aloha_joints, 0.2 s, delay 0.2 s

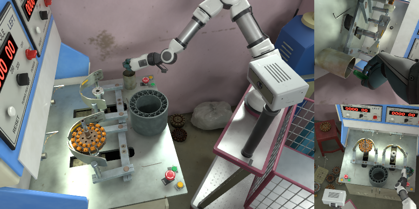R joints 23 47 52 116 5 -43 -117, 954 100 153, 91 -22 -34, 23 97 0, 13, tips 16 31 124, 25 60 126, 6 59 126, -10 43 55. Camera 283 829 877, 38 -57 -73, -83 -56 0
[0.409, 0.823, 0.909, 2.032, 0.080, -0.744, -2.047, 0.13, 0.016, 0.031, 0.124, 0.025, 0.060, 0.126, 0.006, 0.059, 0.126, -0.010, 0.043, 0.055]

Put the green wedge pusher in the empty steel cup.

[0.393, 0.890, 0.885, 2.034, 0.038, -0.798, -2.053, 0.00, 0.018, 0.046, 0.120, 0.022, 0.051, 0.122, 0.006, 0.053, 0.124, -0.010, 0.042, 0.056]
